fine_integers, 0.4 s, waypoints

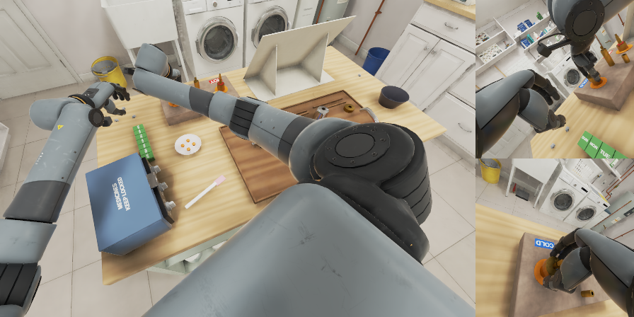R 760 -259 88, -1 3 -100, 72 -70 -3, 39, tips 16 18 124, 26 74 124, 6 74 124, -13 41 58. L 745 -79 147, 33 -33 -88, -62 63 -47, 32, tips 17 -23 124, 26 -71 125, 6 -71 124, -15 -71 121. Base. Head -40 57. Camera 104 -45 589, 42 -36 -83, -65 -76 0
75977,-25941,8826,-28635,-12067,-123,3923,1648,1783,12382,2596,7354,12450,560,7359,12434,-1336,4109,5821,74496,-7909,14748,-10925,26660,-6562,3156,1711,-2271,12381,2569,-7079,12473,560,-7074,12438,-1474,-7107,12112,0,0,0,-7031,9871

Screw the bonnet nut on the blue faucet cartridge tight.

75822,-26002,8898,-21795,-22080,-214,4223,1724,1696,12381,2590,7490,12447,560,7518,12437,-1336,4009,6322,74478,-7927,14775,-10923,26654,-6555,3170,1718,-2240,12386,2551,-7088,12470,560,-7007,12462,-1509,-7097,12117,-6,-3,-2,-7028,9867
